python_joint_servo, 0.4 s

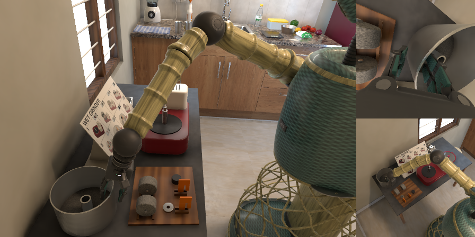R joints 119 -11 40 76 124 44 -28, 840 223 99, 28 3 -96, 96 8 28, 47. Torso joints 541. Base. Camera 651 792 803, -4 -83 -56, -100 1 5
arm.servo_j([2.073, -0.194, 0.691, 1.333, 2.171, 0.760, -0.489])
arm.gripper.move(0.047)
torso.move(0.541)
base.move(0.000, 0.000, 0.000)

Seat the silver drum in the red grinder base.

arm.servo_j([2.033, -0.207, 0.670, 1.325, 2.142, 0.729, -0.464])
